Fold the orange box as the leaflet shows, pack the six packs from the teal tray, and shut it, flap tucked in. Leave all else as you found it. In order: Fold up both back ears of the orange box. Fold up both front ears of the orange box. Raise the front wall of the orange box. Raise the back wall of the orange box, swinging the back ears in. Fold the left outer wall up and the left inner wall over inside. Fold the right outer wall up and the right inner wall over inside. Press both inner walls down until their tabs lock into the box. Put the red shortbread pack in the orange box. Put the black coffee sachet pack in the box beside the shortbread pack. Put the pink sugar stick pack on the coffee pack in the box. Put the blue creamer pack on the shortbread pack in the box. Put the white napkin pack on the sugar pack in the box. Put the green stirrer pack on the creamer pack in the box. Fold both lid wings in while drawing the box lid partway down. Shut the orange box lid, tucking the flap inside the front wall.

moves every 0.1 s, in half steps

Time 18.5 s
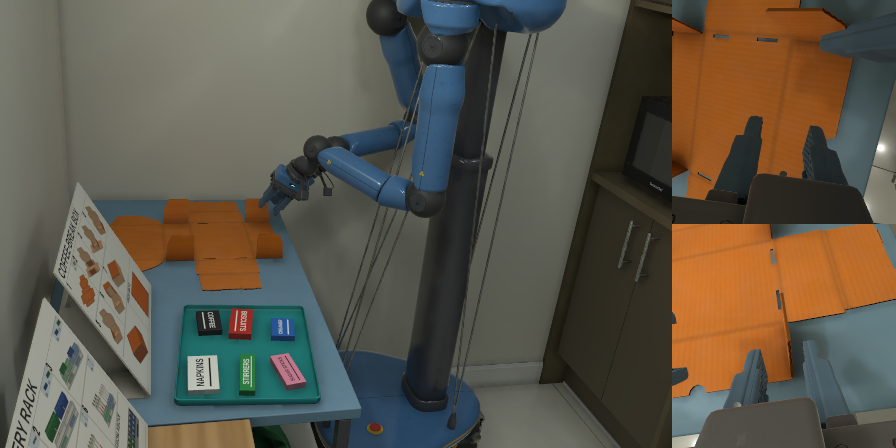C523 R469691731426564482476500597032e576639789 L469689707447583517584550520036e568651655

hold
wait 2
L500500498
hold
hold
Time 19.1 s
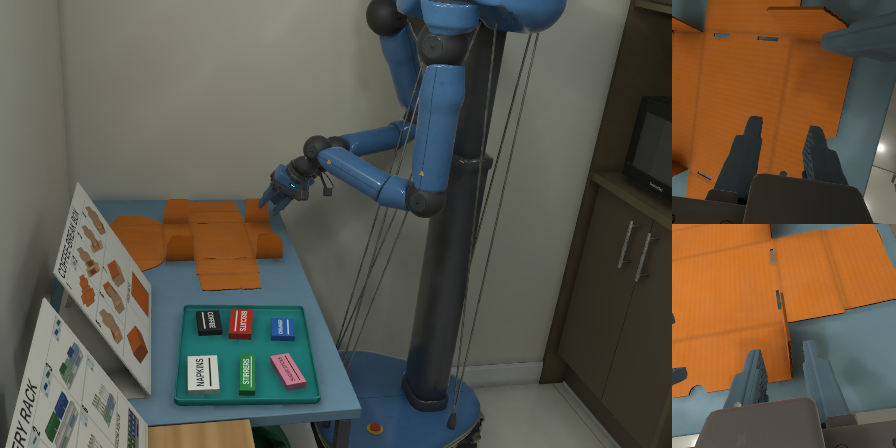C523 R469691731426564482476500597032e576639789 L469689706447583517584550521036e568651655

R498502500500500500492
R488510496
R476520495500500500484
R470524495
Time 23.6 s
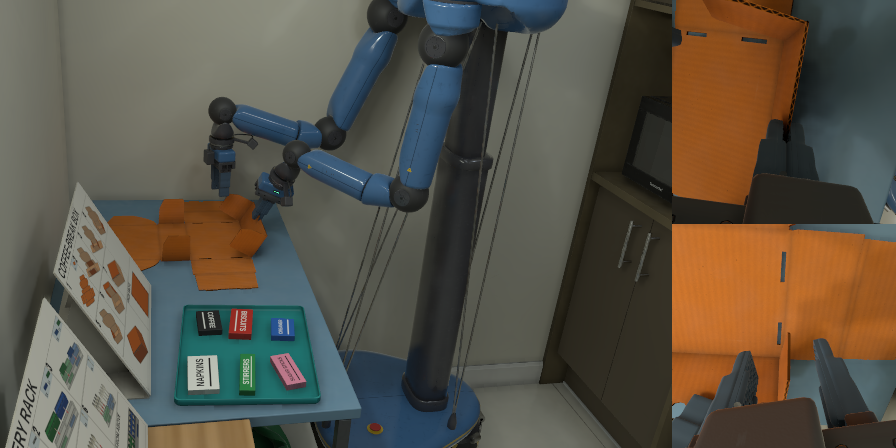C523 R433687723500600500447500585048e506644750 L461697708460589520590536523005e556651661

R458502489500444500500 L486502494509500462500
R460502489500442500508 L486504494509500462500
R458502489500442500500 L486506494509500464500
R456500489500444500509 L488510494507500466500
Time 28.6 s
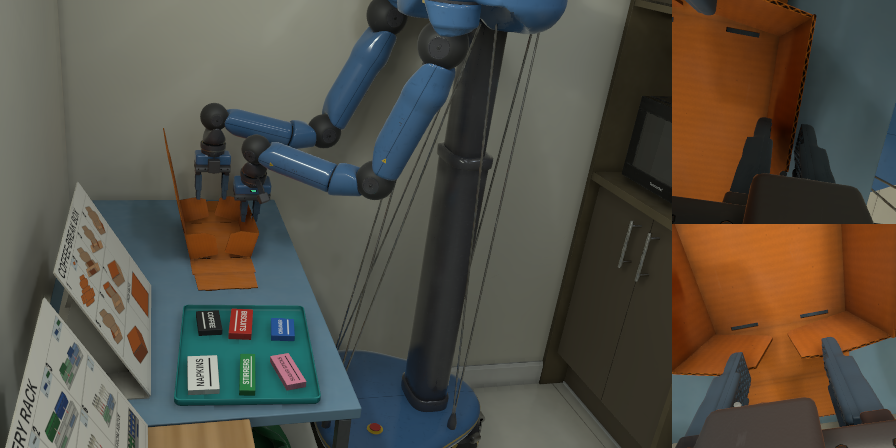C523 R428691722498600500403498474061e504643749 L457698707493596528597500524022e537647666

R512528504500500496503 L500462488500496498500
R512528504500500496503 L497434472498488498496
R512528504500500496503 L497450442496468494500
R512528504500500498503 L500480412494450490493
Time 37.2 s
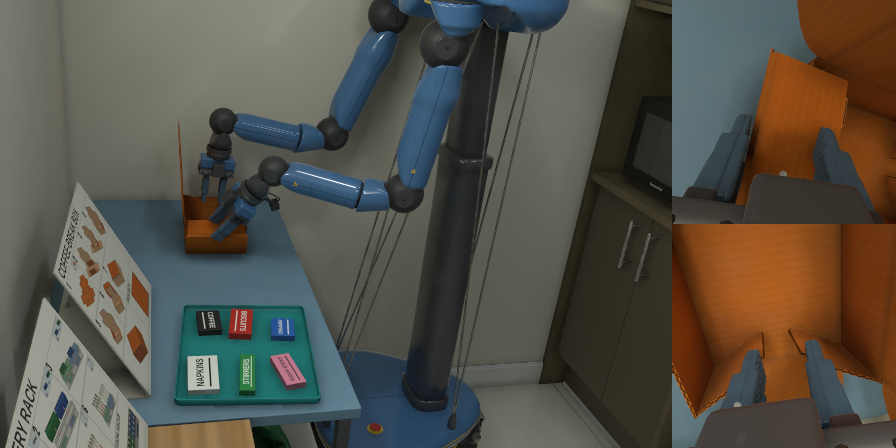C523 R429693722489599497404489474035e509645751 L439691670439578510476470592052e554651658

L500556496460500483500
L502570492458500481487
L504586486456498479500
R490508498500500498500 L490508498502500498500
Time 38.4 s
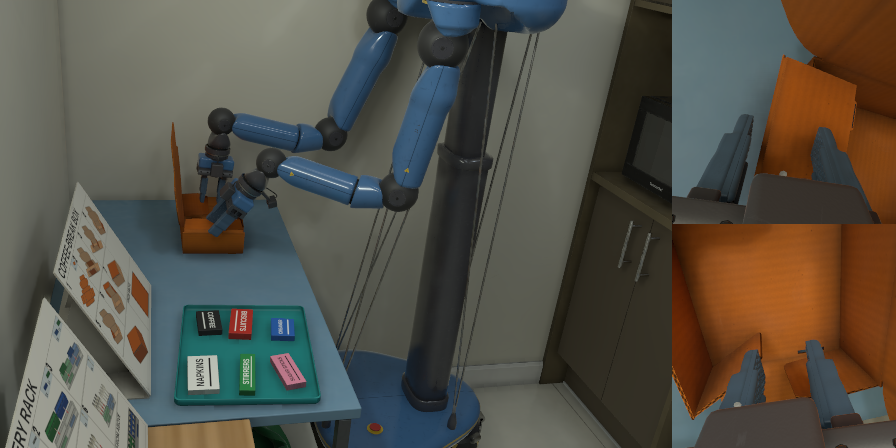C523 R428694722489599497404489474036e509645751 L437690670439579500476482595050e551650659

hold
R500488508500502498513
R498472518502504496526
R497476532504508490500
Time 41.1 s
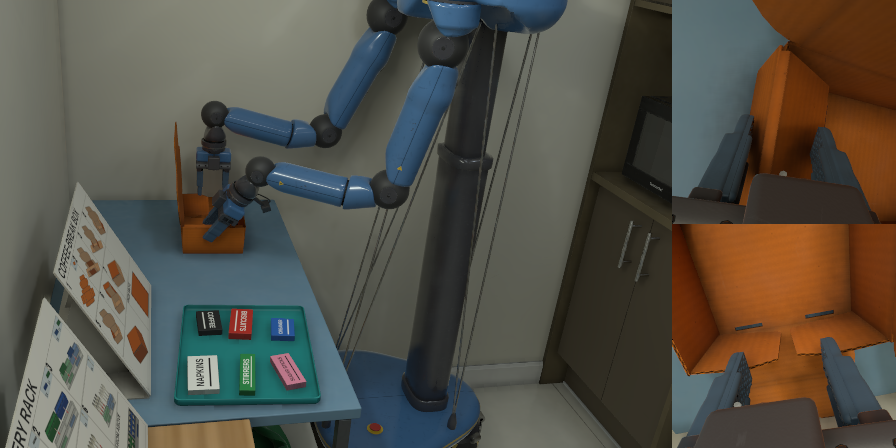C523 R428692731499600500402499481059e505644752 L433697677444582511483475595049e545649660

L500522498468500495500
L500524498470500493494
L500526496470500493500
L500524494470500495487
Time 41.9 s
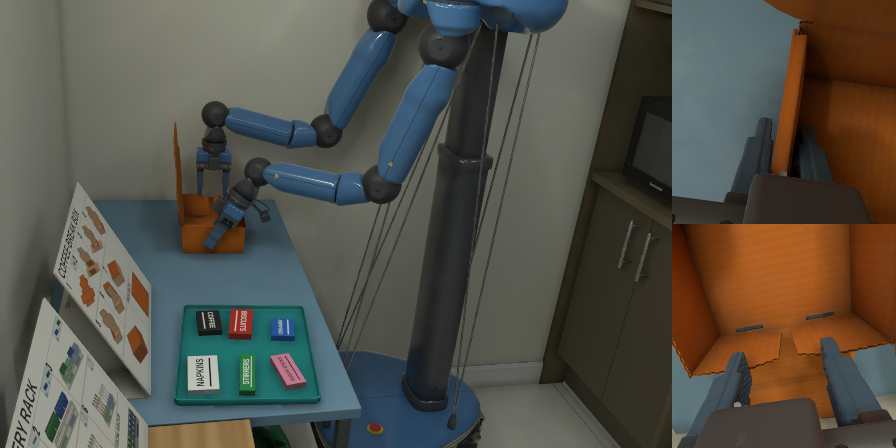C523 R428692731499600500402499481059e505644752 L434704673449584482483511598019e541648663

L500504496504500500491
L498504498500500500492
L498504498498500500492
L498504498498500500492
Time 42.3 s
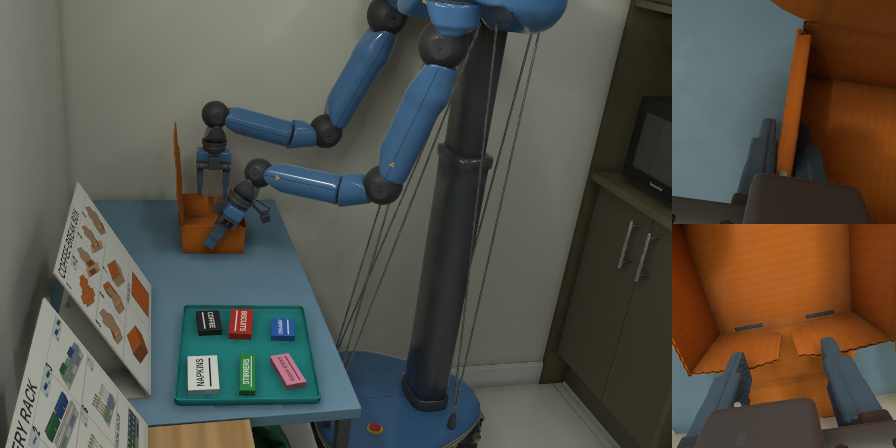C523 R428692731499600500402499482059e505644752 L434704673448584485483508598015e542648663

hold
hold
hold
R506492504
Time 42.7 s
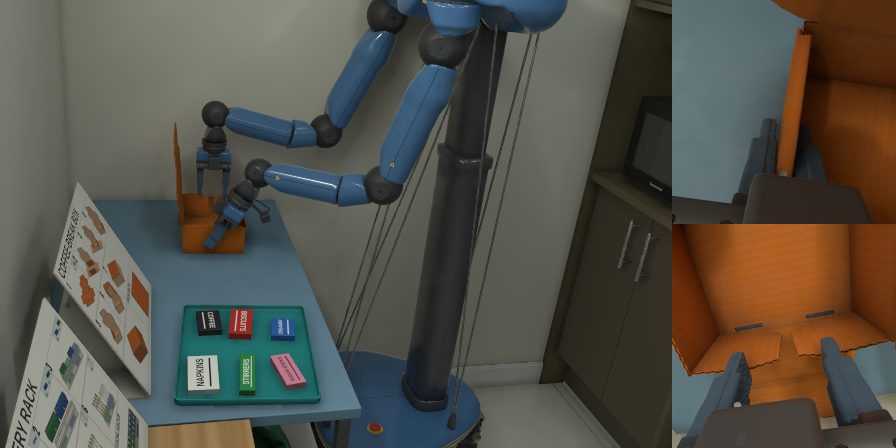C523 R428691731499600500402499482060e505644752 L434704673448584485483507598015e542648663

R504468498 L502504492494498498500
R505466472 L513504468
R517486444500498500500 L527504441494496498500
R522498431500494500500 L532502429494494498500
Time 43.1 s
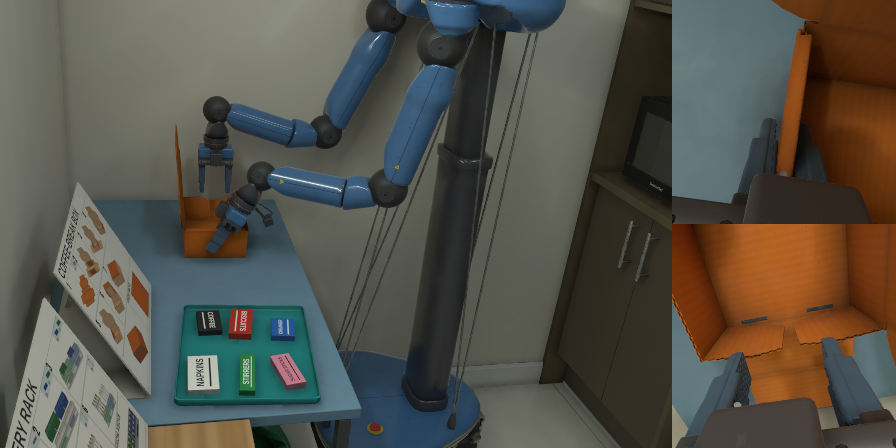C523 R431687724500600500402500480060e505644750 L437704665449584484481507598015e545649661

R522500429 L534502425
R522500431500496500500 L534502427494496498500
R522500433 L532502429494494498500
R520500434498496498500 L530500429
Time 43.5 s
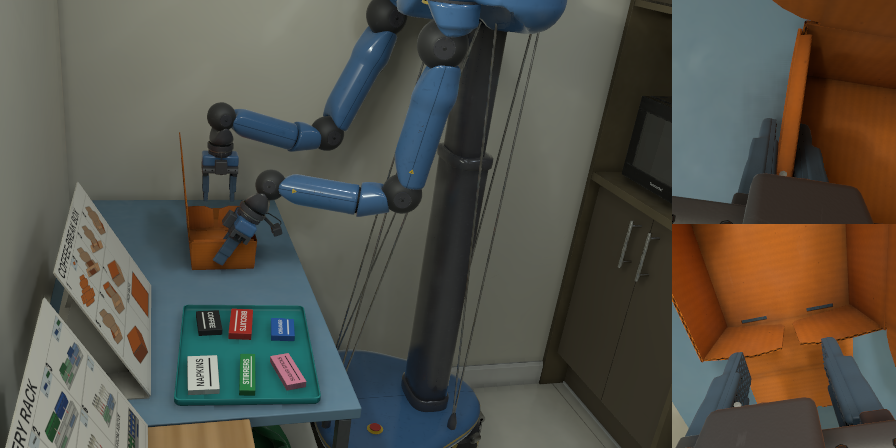C523 R436687708500600501403500478060e506643745 L445704650449584483478507597015e553651657

R519500440498498500488 L530500433494496498500
R509500472500520500500 L521502458
R500502508500544500475
R495502524498556500500
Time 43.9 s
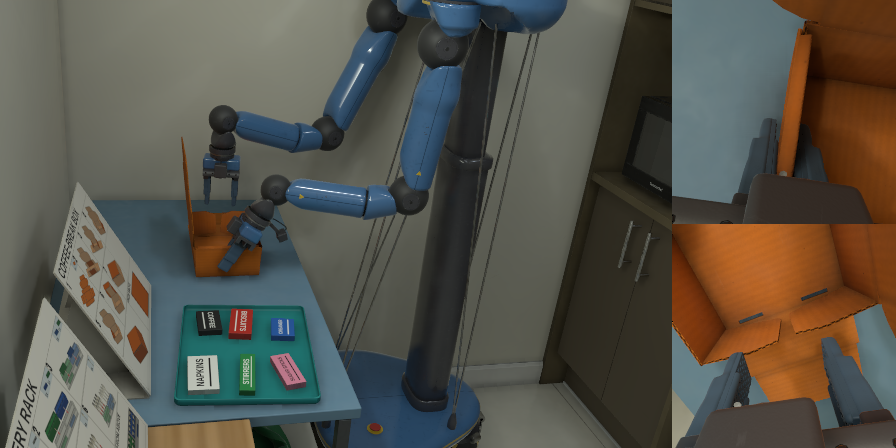C523 R438687704499600500400499499060e506643742 L448704643449584482477507597015e557651657

R493502526498560500462
R493502526500562500500
R495504526500562500460
R493506526500562500460
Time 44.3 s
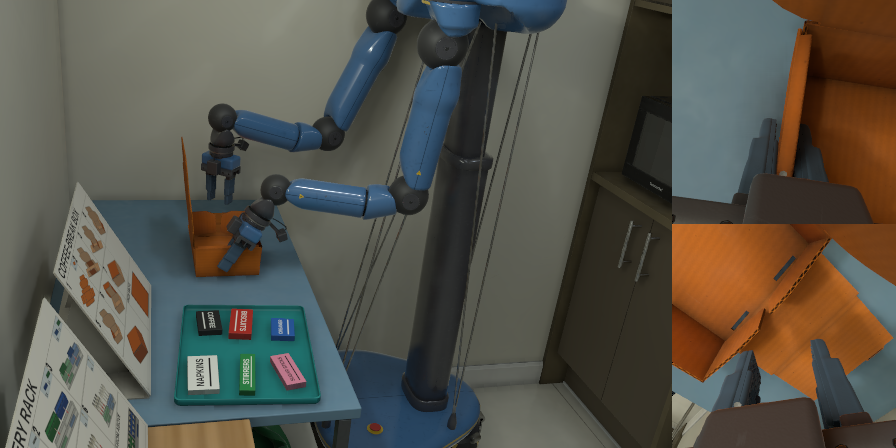C523 R436687709500600500408500540044e507643745 L448704643449584482477507597015e557651657

R491510530500560500464
R487522554500560500500
R482534578500558500491
R478542591500556500500
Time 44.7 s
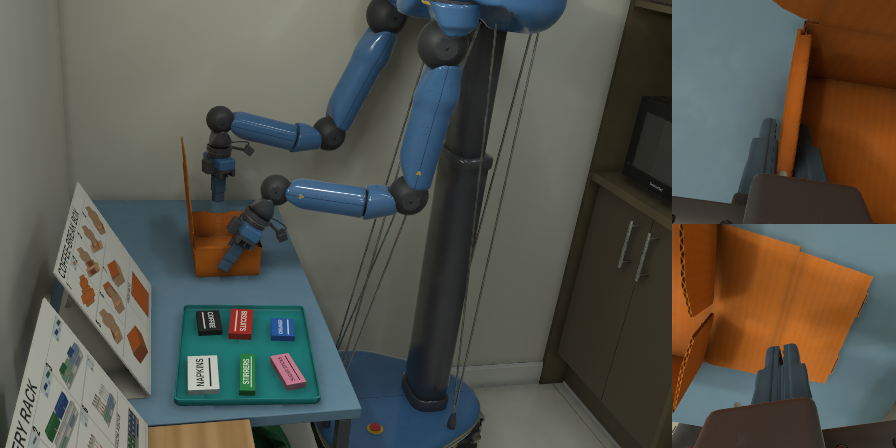C523 R433693724500600500440500580002e507644749 L448704643449584482477507597015e557651657

R476544591500554500495
R478546593500554500500
R480542584500550500500
R487526552500530500500
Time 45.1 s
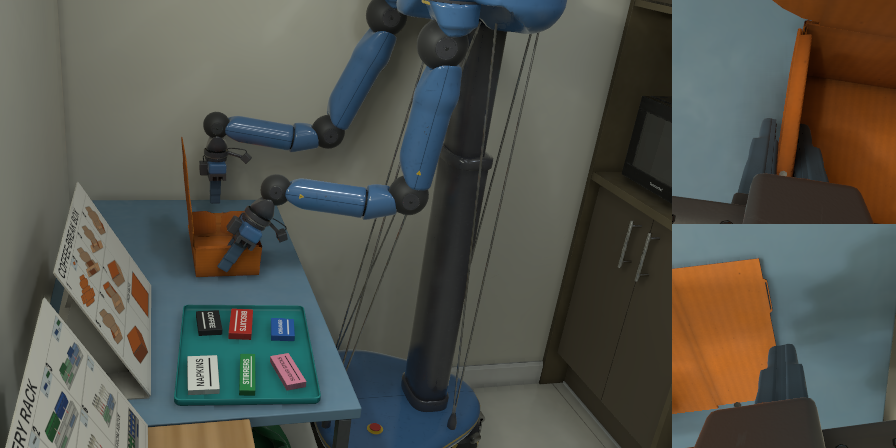C523 R428703743501600500475500597000e507645756 L448704643449584482477507597015e557651657

hold
hold
hold
hold
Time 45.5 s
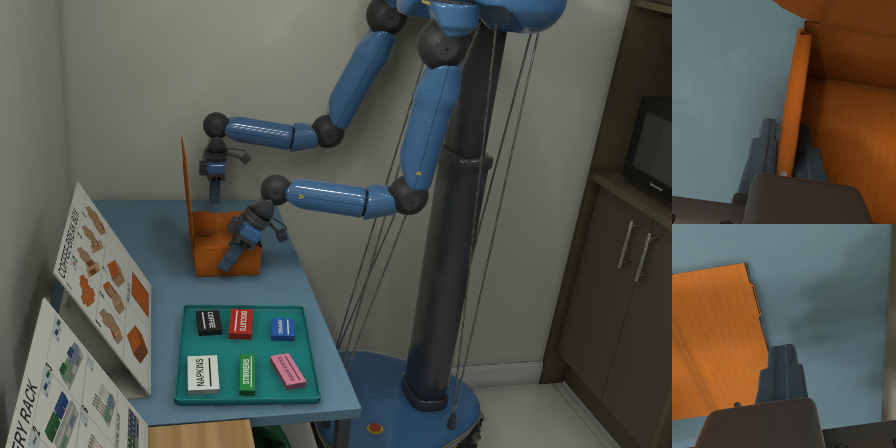C523 R428703743500600500476500597000e507645756 L448704643449584482477507597015e557651657

hold
R502500500
R504498500
hold
hold
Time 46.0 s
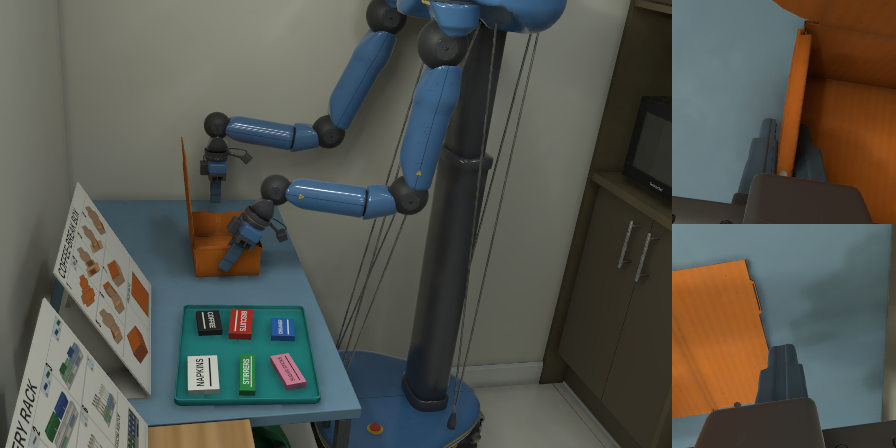C523 R428703743500600500476500597000e507645756 L448704643449584482477507597015e557651657

R498504500
R494522500
R492538500
R494536498
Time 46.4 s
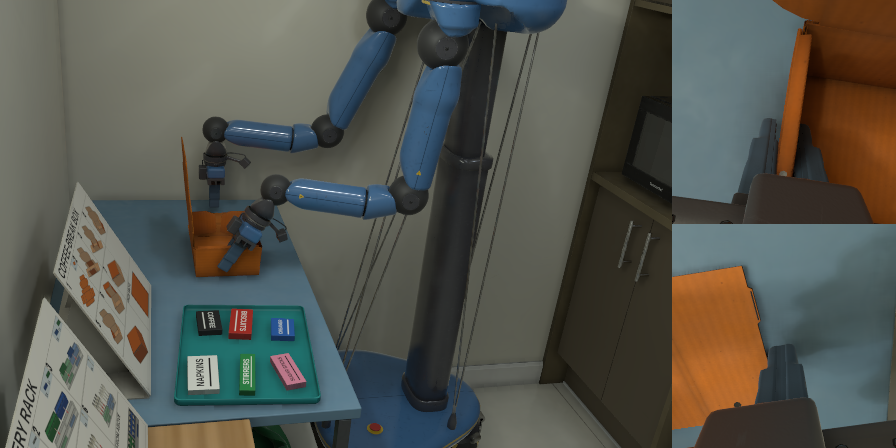C523 R428706743500600500476500597000e506645756 L448704643449584482477507597015e557651657

R500524494
R504510488
R504500486
R502490490494500500500
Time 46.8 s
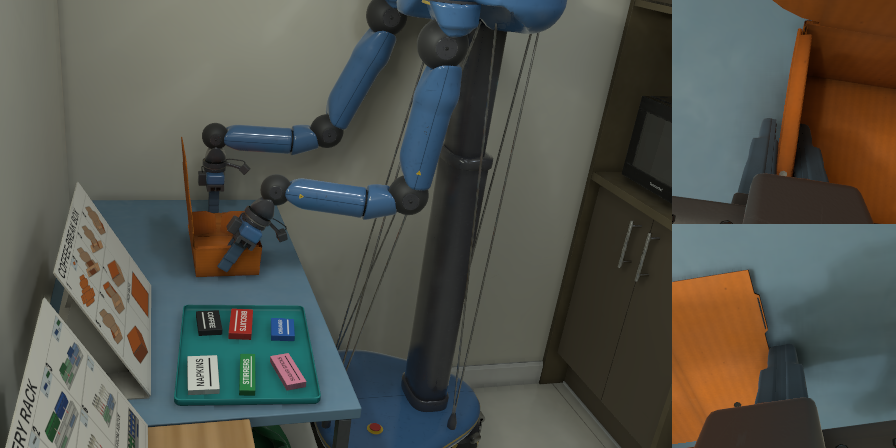C523 R428710741500600500476500597000e506645756 L448704643449584482477507597015e557651657

R500480494488500498500
R500472494480500496500
R502468492474500495500
R504470488472500493500
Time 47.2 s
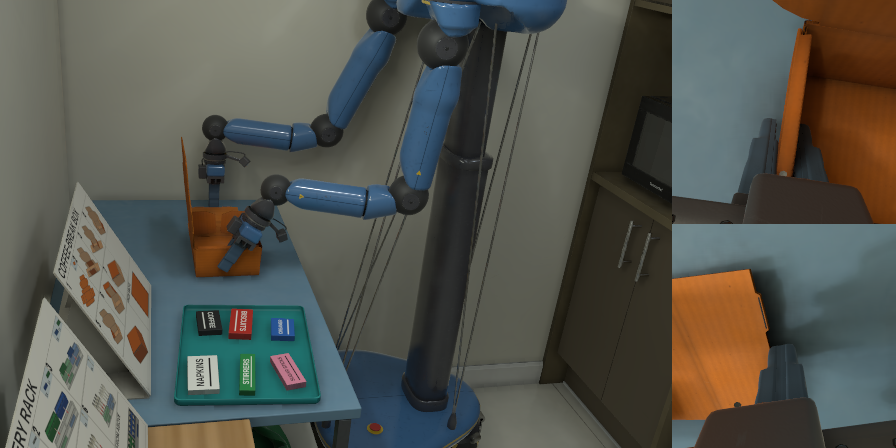C523 R428705740503599487476514596000e506645758 L448704643449584482477507597015e557651657

R504474482470500491500
R505480476470498493500
R507484472472500493500
R509488462476500493500
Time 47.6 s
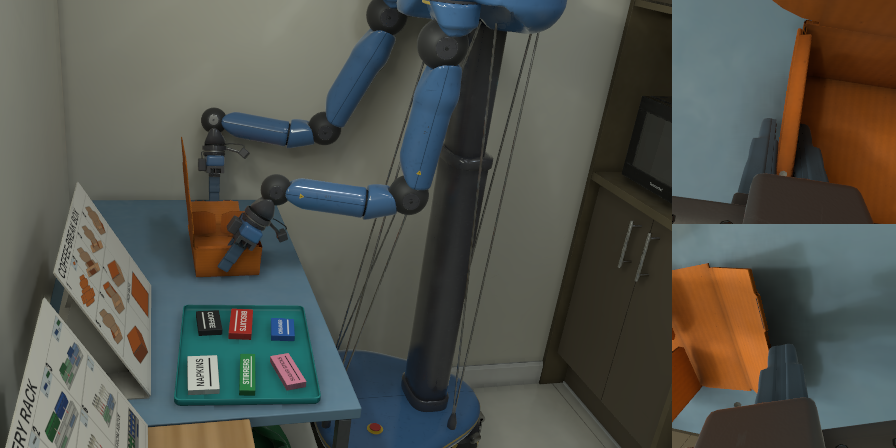C523 R429700737507595469477532592000e504644760 L448704643449584482477507597015e557651657

R511494454478500495500
R509490450474504503500
R507480450470510511514
R507472454470512515507
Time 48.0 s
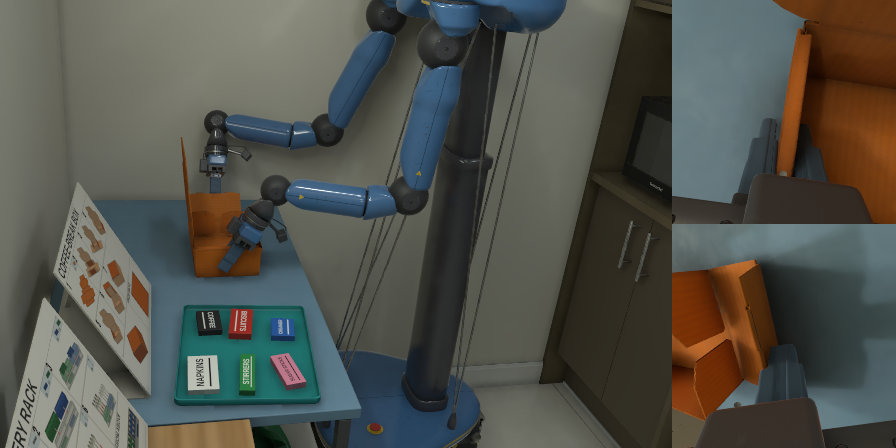C523 R431696726505586449480551584000e508645760 L448704643449584482477507597015e557651657

R505468452470514517525
R503470456470516515500
R501472458472518515531
R499476456476520517500
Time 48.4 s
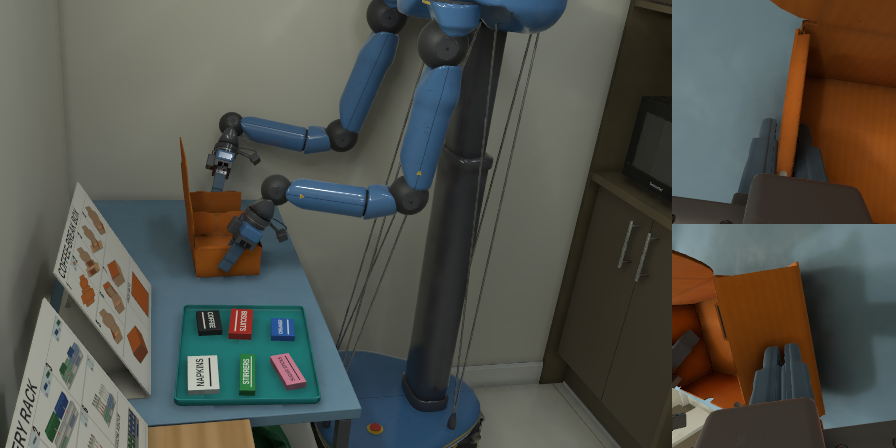C523 R432690718491575434482564575004e518649761 L448704643449584481476507597015e557651657

R501480452478520519540
R505486450484520520538
R507490448492520518526
R509494440496514514500
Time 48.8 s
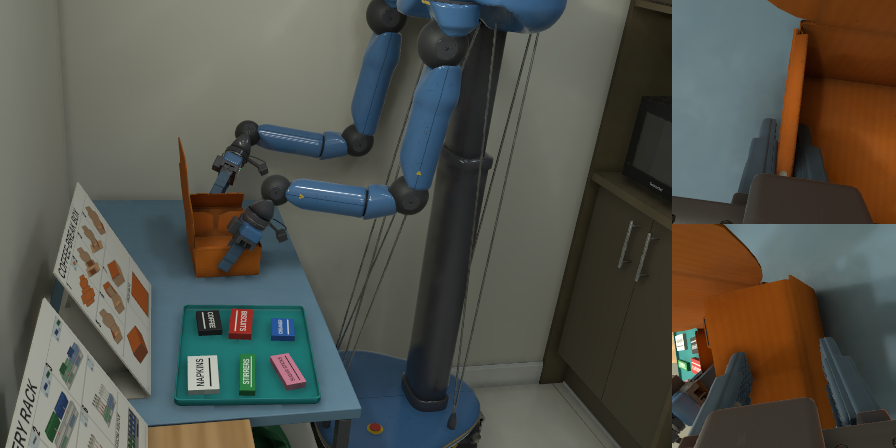C523 R432686706468562428483571569062e530651760 L448704643449584481476507597015e557651657

R511500438500510512500
R507510460514506510500
R504518484528502509495
R502524494534500509500
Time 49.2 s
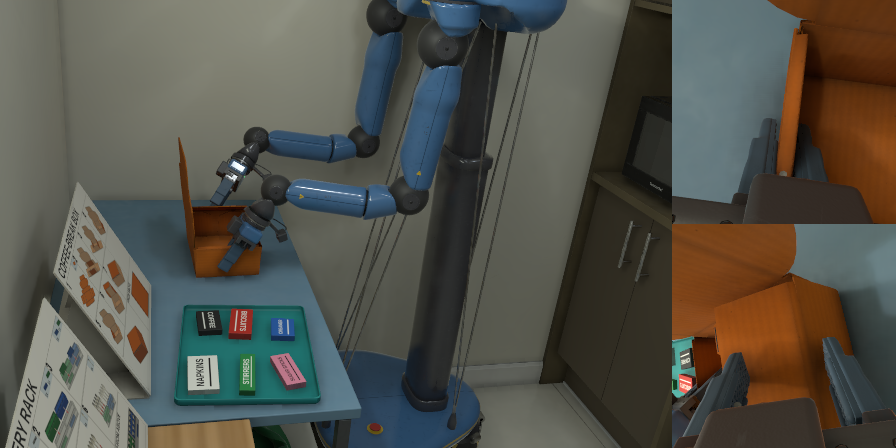C523 R434688696459566437481561577062e533651760 L448704643449584481476507597015e557651657

R502526496536500509491
R500526498536500509500
R500526498536500507494
R500526500536500507500
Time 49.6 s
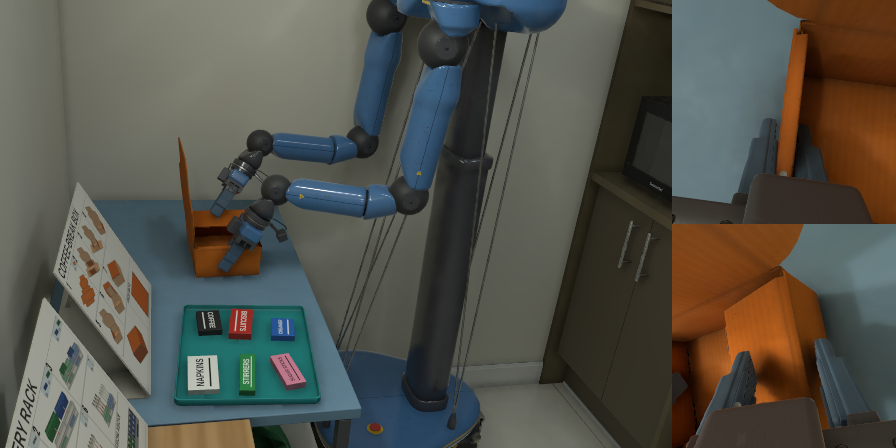C523 R434693696454578457478537590049e532651758 L448704643449584481476507597015e557651657

R500528500536500507495
R500528502536500507500
R498528502536500509492
R498528506536500509493
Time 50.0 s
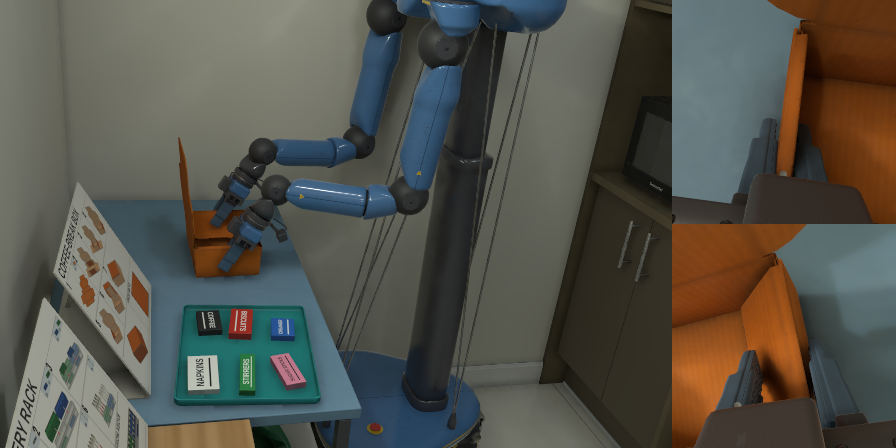C523 R434699696448583480476509597038e529650754 L448704643449584481476507597015e557651657

R498530506534500507490
R496524510526500505490
R496516514514500504490
R496508516504500500490
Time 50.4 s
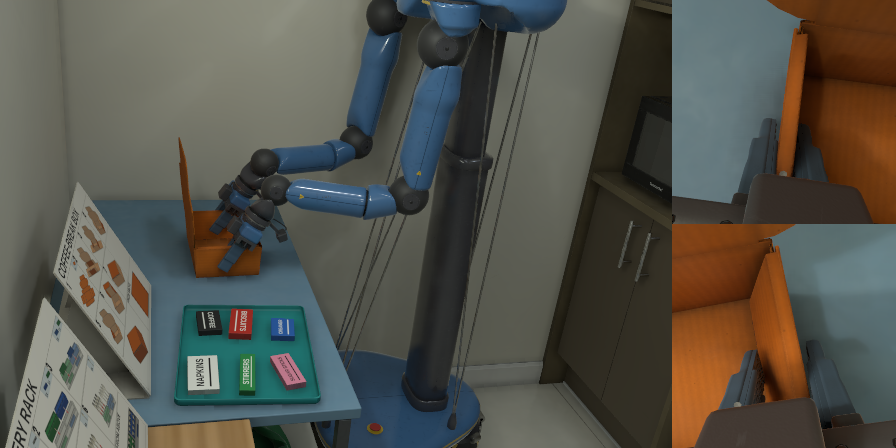C523 R434703698445583495476490597037e528650752 L448704643449584481476507597015e557651657

R496504516496500498490
R496504512496502498490
R496504510500502500490
R496504508502500500490
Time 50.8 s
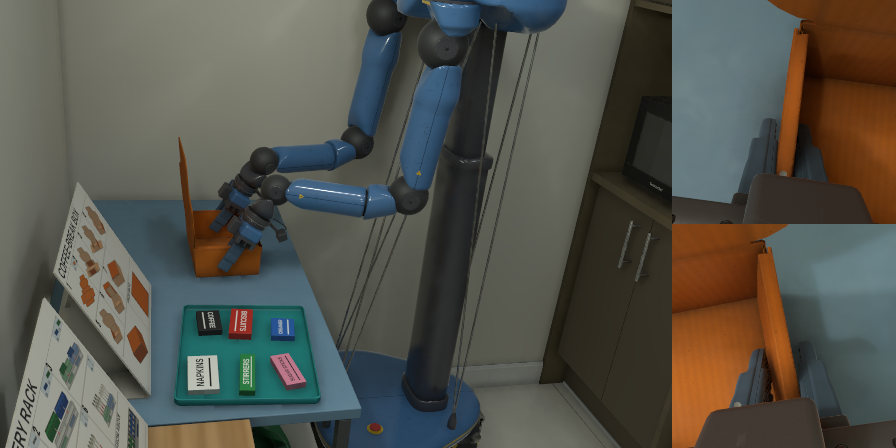C523 R433703699445583492475493597024e528650753 L448704644449584482476507597015e557651657

R498504506504502500490
R498504506504502500490
R498504504504502500491
R498504502502502500492
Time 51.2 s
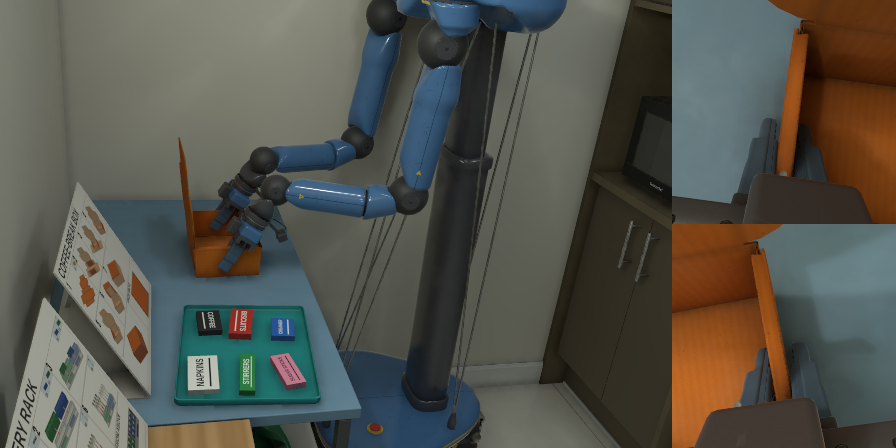C523 R433703700445583493476492597016e528650753 L448704643449584481476507597015e557651657

R498504502502502500492
R498504502502502500492
hold
hold
L500502498496500498507
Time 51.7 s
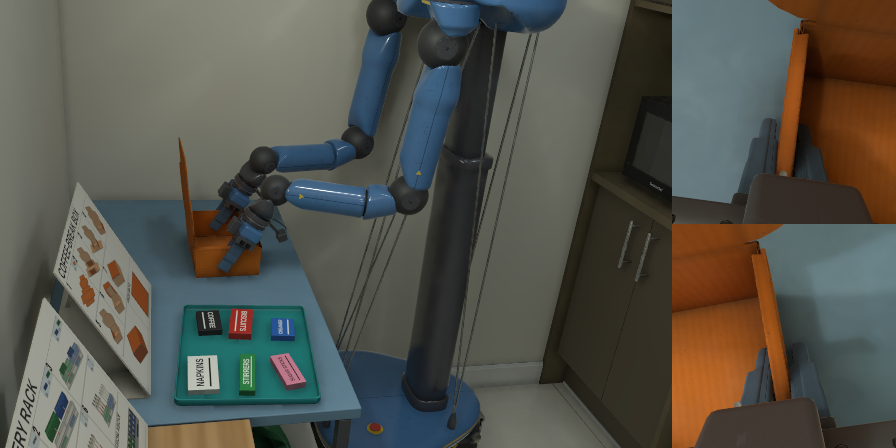C523 R433703700446583492475493597015e529650753 L448704643449584481476507597015e557651657

L500504498
L500510498
L502518496
L502524498
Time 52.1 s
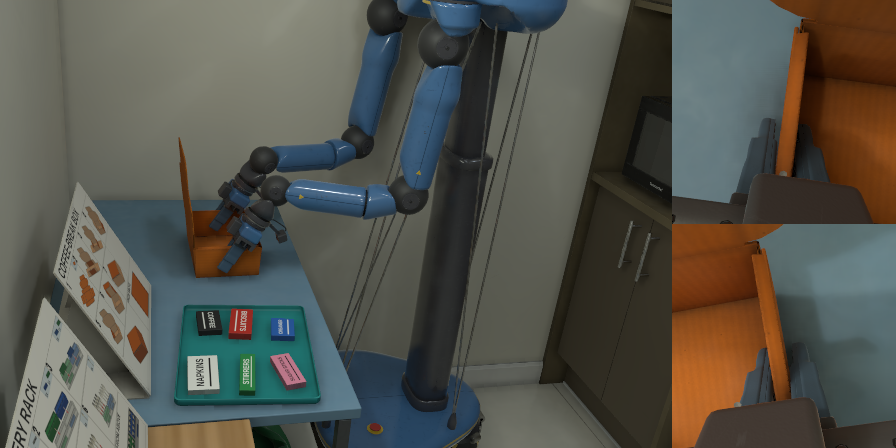C523 R433703700446583492475493597015e528650753 L448705643449584481476508597017e557651657

L502528498
L502528498
L500528496498500500515
L500532496498502500505
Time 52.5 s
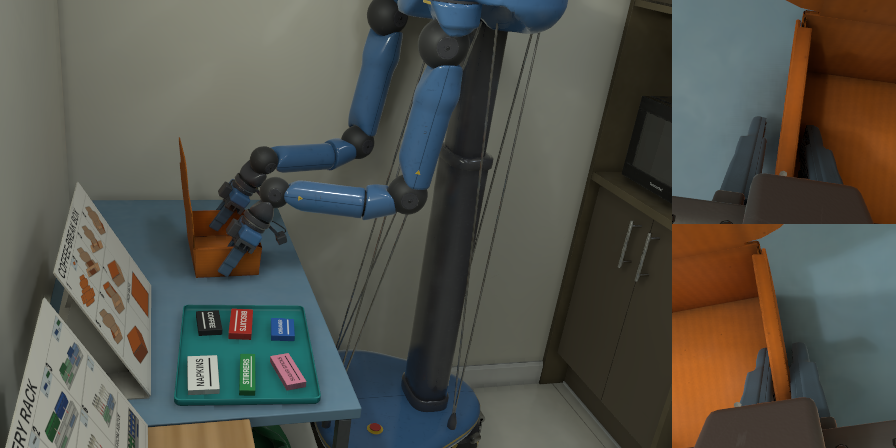C523 R433703700446583492475493597015e528650753 L448706643451585481476508597032e556651657

L500534496
L500538496
R496504500 L500540496
hold
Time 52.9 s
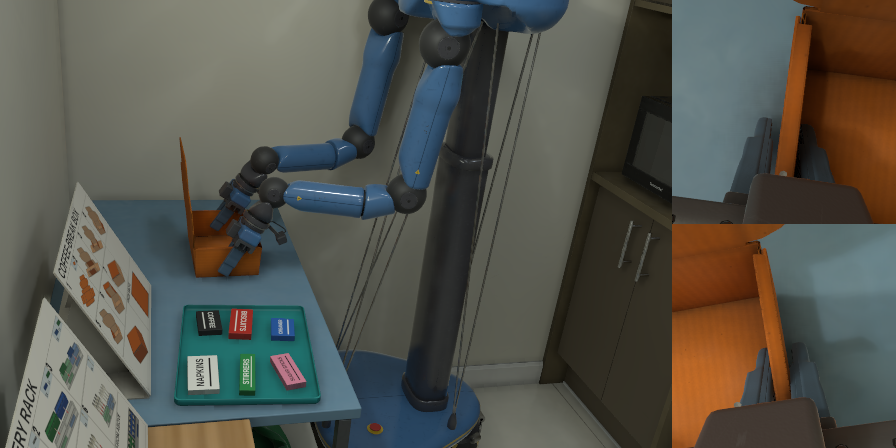C523 R434703700445583492475493597014e528650753 L448707643452586481477508597022e555651657

hold
L498538494496498506500
R494504500506502500507
R494508498
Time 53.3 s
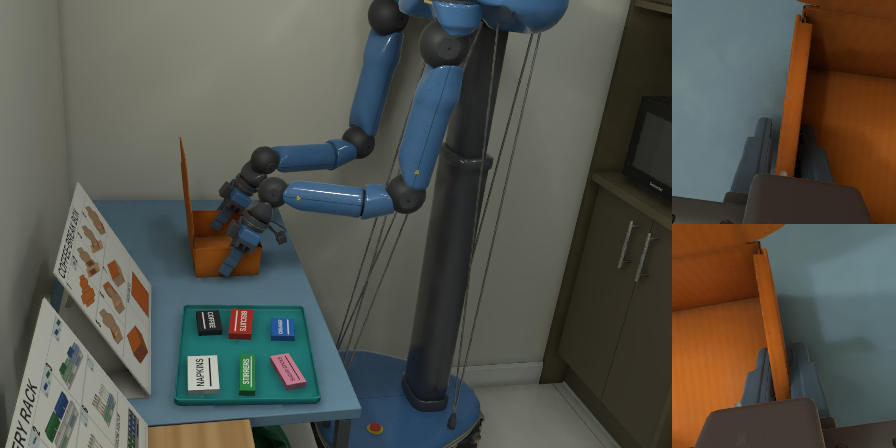C523 R434703700445583492475493597014e528650753 L448707643453586481477509597022e555651657

R494514496 L498532494498498508511
R494520496 L498514496
R494526496 L498486496
R496530498 L496438498
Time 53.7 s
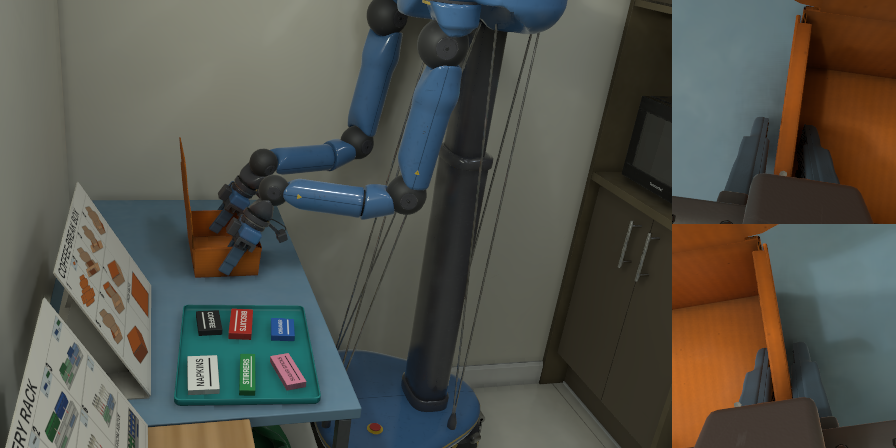C523 R433704700446584493475492597016e528650753 L448705643453586481477508597027e556651657

R498528500 L494396498498496506517
R500526500 L502396488500480498500
R500526500502500502514 L507416476504462490518
R500532500502500502505 L511450464510448484500
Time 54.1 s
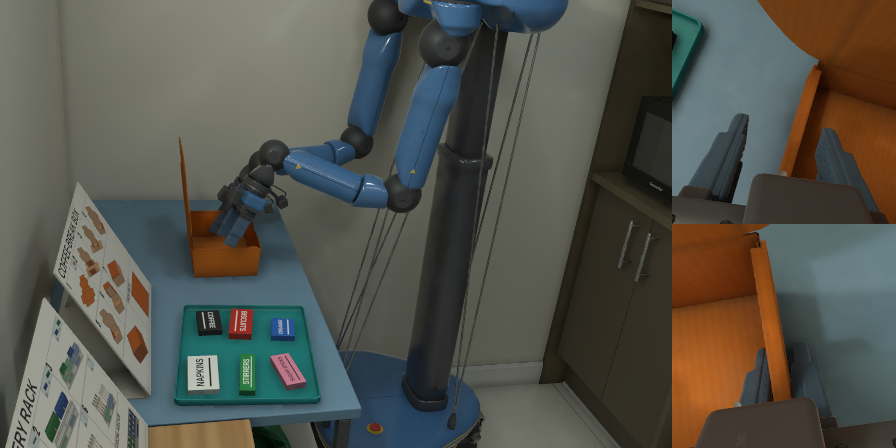C523 R433705700446584493476492597016e527650752 L450684641457587475463509592057e552651657

R500538500 L515480452516438482515
R500542500 L523500441518434482500
R500544500 L525512437520434484500
R498542502 L524520435522436485500
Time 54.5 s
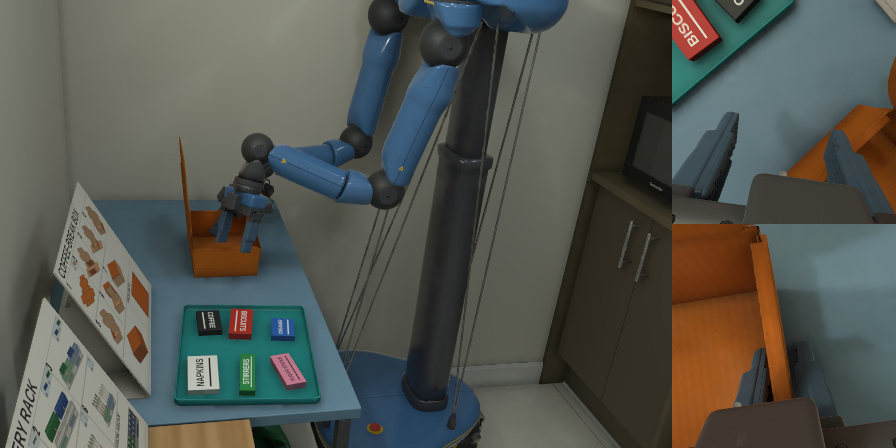C523 R433706700448585493475493597021e527650752 L456683629483595472424505565072e542648654

L523522437524436489500
L523524439524436491500
L523526439526436493500
L523526441526436499500
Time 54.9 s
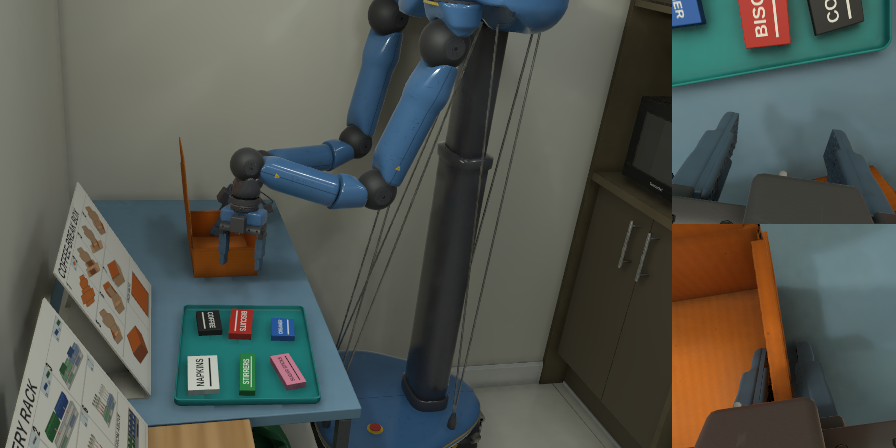C523 R434707700449586493474493596021e526650752 L463688614500599489401502515072e536646647

R496534500500504510511 L521524446522442501500
R496514500 L509516466514464502500
R496488500 L500506488
R496446500
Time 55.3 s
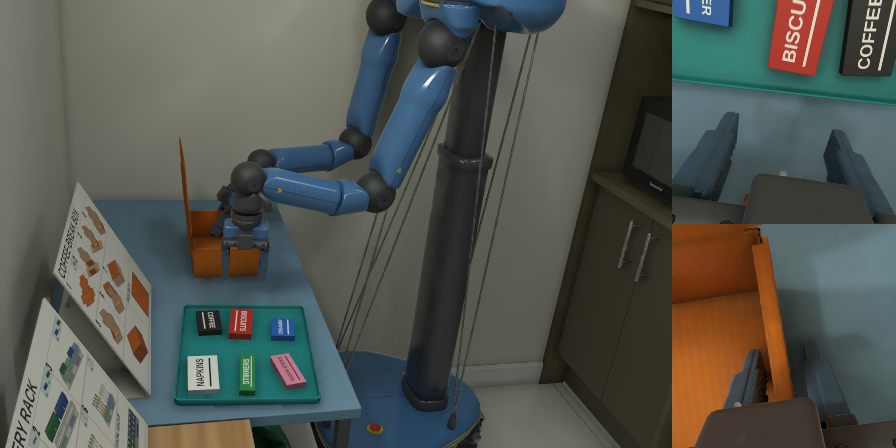C523 R434706700449586494475492596032e527650752 L465691608501600499400500493072e536646643

R496406502500500508500
R500396514498490504500
R503406530498478498508
R501434554498462492500
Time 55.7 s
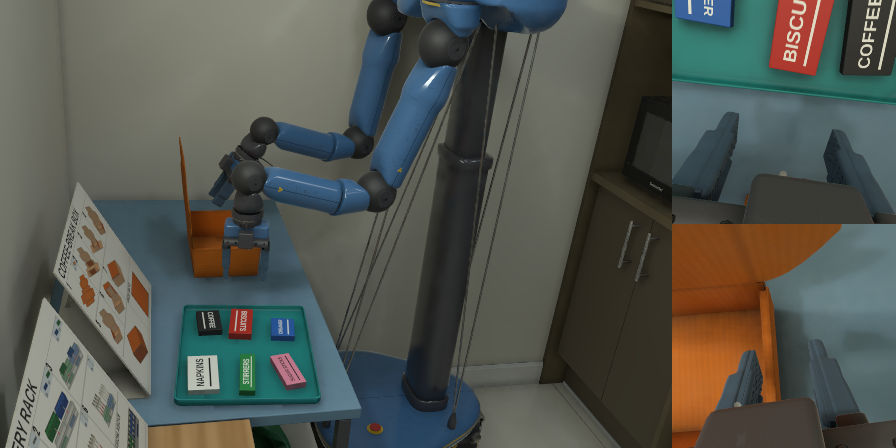C523 R434683705449585486464493593040e529650754 L466690608500600498400500493072e536646643

R498462574496448488504 L498502500
R498480588496442488500
R500490598496442488500
R500496600498442486500
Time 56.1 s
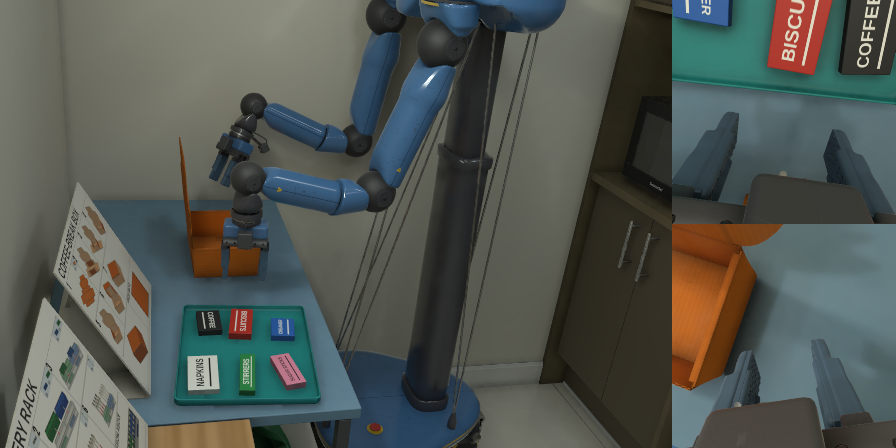C523 R433679725469588465427501569044e528651759 L465690608501600498400500493072e536646643

R500498592502444486500
R501498556502466492500
R500500518
hold
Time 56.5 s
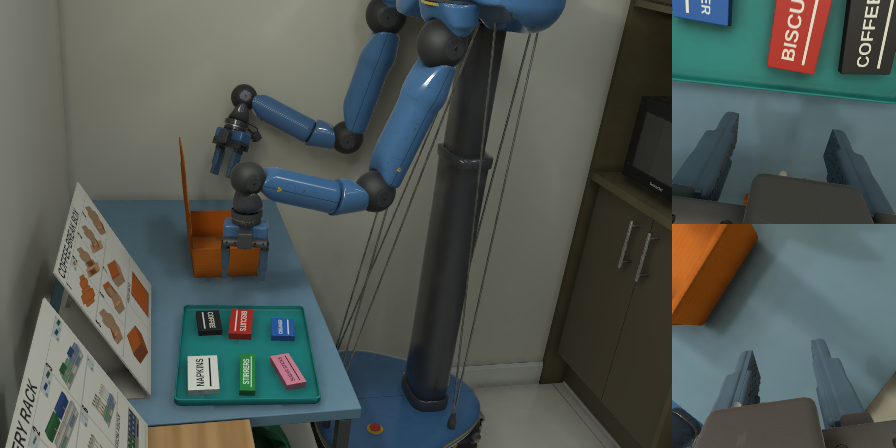C523 R434679735481590460415505552044e521650761 L465690608501600498400500493072e536646643

hold
hold
hold
L502500500
